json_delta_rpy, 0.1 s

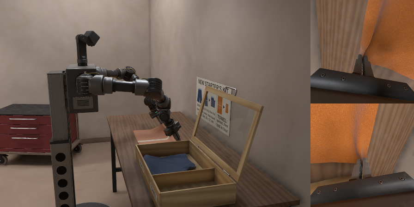R 650 -165 68, 46 1 -89, 82 38 43, 5. L 644 281 68, 46 0 -89, -89 -1 -46, 4. Base. Camera 101 -1879 717, 22 95 -22, 97 -22 -1

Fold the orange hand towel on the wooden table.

{"right": {"position": {"x": -6.2, "y": 0.0, "z": 9.4}, "rotation": {"roll": 0.2, "pitch": -0.9, "yaw": -0.1}, "grip": 0.03}, "left": {"position": {"x": -6.3, "y": 0.0, "z": 8.4}, "rotation": {"roll": 0.5, "pitch": -1.2, "yaw": 0.0}, "grip": 0.02}}
